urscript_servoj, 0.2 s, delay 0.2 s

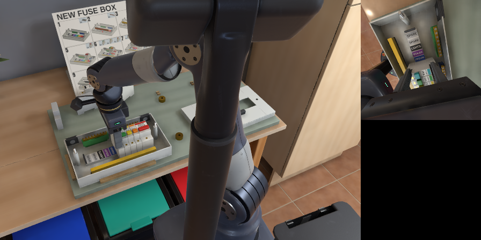R joints -32 24 98 0 58 -63, 391 209 86, 0 0 -100, 100 9 0, 52. Torso joints 523. Camera -290 292 806, 66 -28 -70, -36 -93 3
servoj([-0.5620, 0.4205, 1.7052, 0.0017, 1.0179, -1.1006])
rq_move(134)
set_torso([0.523])

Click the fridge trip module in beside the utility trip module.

servoj([-0.5615, 0.4167, 1.6942, 0.0027, 1.0356, -1.1027])
rq_move(118)
